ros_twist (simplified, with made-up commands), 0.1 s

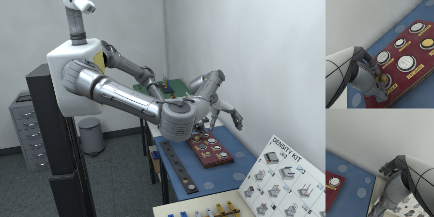R 647 -116 273, 0 0 -100, 100 0 0, 104, tips 9 -10 133, 25 112 135, 7 113 135, -11 113 131. L 580 189 51, 1 0 -100, -100 -5 -1, 12, tips 16 -31 123, 18 -70 124, 7 -48 68, -11 -47 60. Base. Camera 335 -1167 851, 4 91 -40, 100 -7 -6

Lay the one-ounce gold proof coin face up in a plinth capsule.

right_twist: {linear: {x: 0.000, y: 0.000, z: 0.000}, angular: {x: 0.00, y: 0.00, z: 0.00}}
right_gripper: {position: 0.104}
right_thumb: {thumb_x: 0.000, thumb_y: 0.000, thumb_z: 0.000}
right_index: {index_x: 0.000, index_y: 0.000, index_z: 0.000}
right_middle: {middle_x: 0.000, middle_y: 0.000, middle_z: 0.000}
right_ring: {ring_x: 0.000, ring_y: 0.000, ring_z: 0.000}
left_twist: {linear: {x: 0.000, y: 0.001, z: -0.019}, angular: {x: 0.00, y: 0.00, z: 0.00}}
left_gripper: {position: 0.000}
left_thumb: {thumb_x: 0.000, thumb_y: 0.000, thumb_z: 0.000}
left_index: {index_x: 0.000, index_y: 0.000, index_z: 0.000}
left_middle: {middle_x: 0.000, middle_y: 0.000, middle_z: 0.000}
left_ring: {ring_x: 0.000, ring_y: 0.000, ring_z: 0.000}
cmd_vel: {linear: {x: 0.000, y: 0.000}, angular: {z: 0.00}}
